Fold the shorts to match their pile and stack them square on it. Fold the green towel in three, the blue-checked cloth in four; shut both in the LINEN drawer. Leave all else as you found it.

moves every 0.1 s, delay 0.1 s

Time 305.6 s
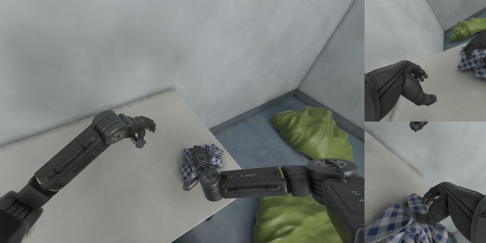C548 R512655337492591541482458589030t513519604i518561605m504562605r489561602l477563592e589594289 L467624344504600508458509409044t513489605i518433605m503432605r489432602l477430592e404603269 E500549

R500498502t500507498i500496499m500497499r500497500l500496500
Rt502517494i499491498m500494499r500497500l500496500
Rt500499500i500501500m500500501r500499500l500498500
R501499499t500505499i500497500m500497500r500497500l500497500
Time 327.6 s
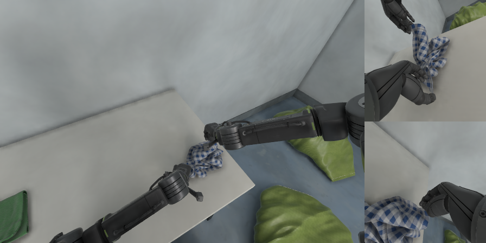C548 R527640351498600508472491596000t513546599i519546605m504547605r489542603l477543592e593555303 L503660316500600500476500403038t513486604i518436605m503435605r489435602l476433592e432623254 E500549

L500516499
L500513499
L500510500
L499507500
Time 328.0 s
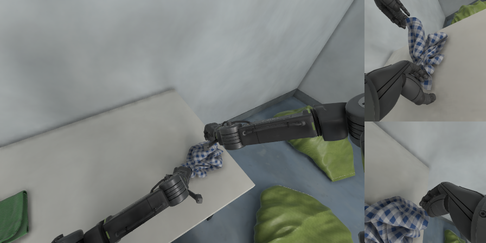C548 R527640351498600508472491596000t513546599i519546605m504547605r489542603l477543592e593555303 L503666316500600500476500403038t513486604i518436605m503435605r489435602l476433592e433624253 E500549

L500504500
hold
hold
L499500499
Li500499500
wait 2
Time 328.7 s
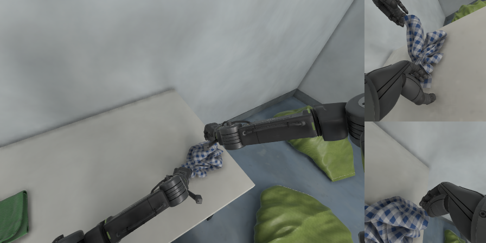C548 R527640351498600508472491596000t513546599i519546605m504547605r489542603l477543592e593555303 L502667316500600500476500403038t513486604i518435605m503435605r489435602l476433592e433624253 E500549

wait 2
L500500500t500497500i500501500m500501500r500505500l500505500
L500500501t501488498i500506499m500503499r500506500l500506500
Lt500496500i500505500m500505500r500504500l500503500
L500500502t500491498i500505499r500504500l500503500
Lt499502501i500500501m500501501
L500500502t499499501i500503501m500505501r500504500l501505500
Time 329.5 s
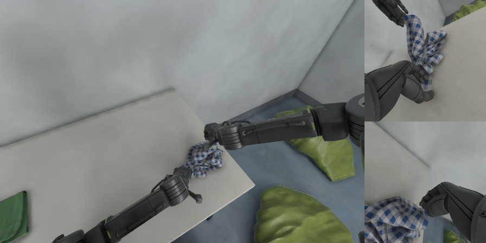C548 R527640351498600508472491596000t513546599i519546605m504547605r489542603l477543592e593555303 L503667317500600500476500403026t513479604i518440605m503439605r489440602l476438592e433624253 E500549

Lt500499501m500505500
L500500502t500496500i500505500m500505500r500504500l500505500
Lt500495499i500504499m500502499r500505500l500506500
L501500502t501485495i500509497m500504498r500505500
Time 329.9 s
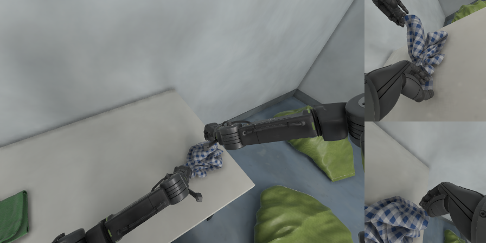C548 R527640351498600508472491596000t513546599i519546605m504547605r489542603l477543592e593555303 L503667318500600500476500403020t513477605i517444606m504444605r489445602l477443592e433624254 E500549

Lt500497500i500504500m500505500r500503500
L501500502t501494498i500503499m500502500r500502500l500502500
Lt502482492i499510496m500505498r500502500l500502500
L500500502t500501502i500501501m500503501r500505500l500505500
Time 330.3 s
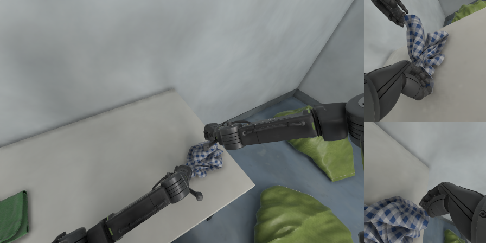C548 R527640351498600508472491596000t513546599i519546605m504547605r489542603l477543592e593555303 L503667319500600500476500403007t513469603i517450604m504449605r489449602l477448592e434624254 E500549

Lr500506500l500506500
L500499502t499506504i501500502m500502502r500506500l500506500
Lt500499501i500503501m500504500r500506500l500506500
Lt500496500i500504500m500505500r500506500l500506500
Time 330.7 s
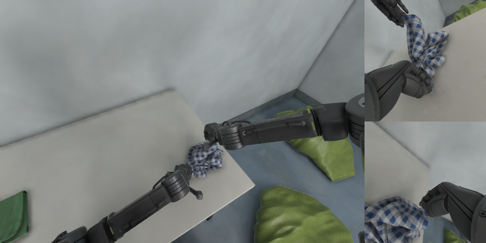C548 R527640351498600508472491596000t513546599i519546605m504547605r489542603l477543592e593555303 L503667320500600500476500403003t513468604i517453605m504452605r489455603l477454592e434623255 E500549

Lt500495500i500505500m500505500
Lt500495500i500505499m500505500
Lt500494500i500505499m500505500
Lt501488497i500506498m500503499
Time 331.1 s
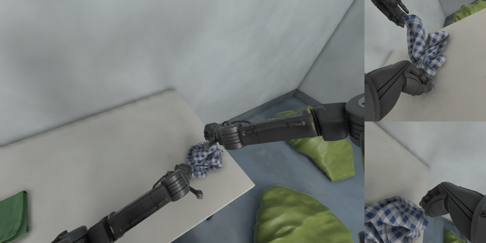C548 R527640351498600508472491596000t513546599i519546605m504547605r489542603l477543592e593555303 L503667320500600500476500403000t513465605i518456606m504457605r489461603l476460592e434623255 E500549

Lt503473487i498515493m501507496
Lt506458474i497524487m501512493
Lt507458471i495526485m501512493
hold
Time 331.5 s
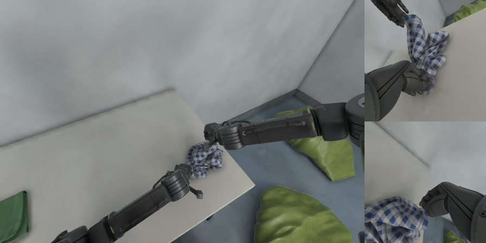C548 R527640351498600508472491596000t513546599i519546605m504547605r489542603l477543592e593555303 L503667320500600500476500403000t512458604i519458605m504460605r489461603l477460592e434623255 E500549

Lt507464474m501512493
Lt508468476
Lt508473479m501505497
Li496521488
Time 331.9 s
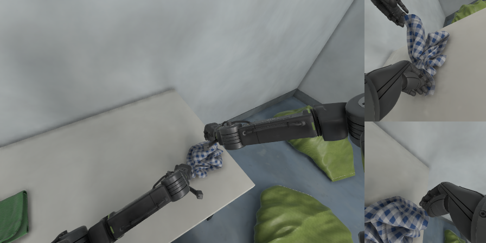C548 R527640351498600508472491596000t513546599i519546605m504547605r489542603l477543592e593555303 L503668320500600500476500403000t511447599i518461604m504467601r489461603l477460592e434623255 E500549

L499498498501499499500t507479484i496519489m500503498r500499500l500499500
L499496497502498499500t504493496i498510495m500498501r500498500l500497500
L499493495504497499500t502514504i499499499m499490503r500493500l500494500
L498491493506496499500t501523506i500490502m499485505l500490501
L498490492508495498500t501520506i500494501m499487504l500495500
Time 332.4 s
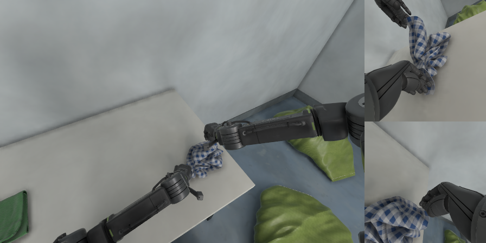C548 R527640351498600508472491596000t513546599i519546605m504547605r489542603l477543592e593555303 L503666319500600502478502402000t511447599i518460604m504467601r489459602l477457592e434624254 E500549

L498490493509494498500t501522507i500491502r500495500l500495500
L499491493509493499500m499486505r500496500l500497499
L500492493509493500500t501525508i501487502m498481506r500494500l500495500
L500493493508493500500t500524508i502488501m498485505r500497500l500497500
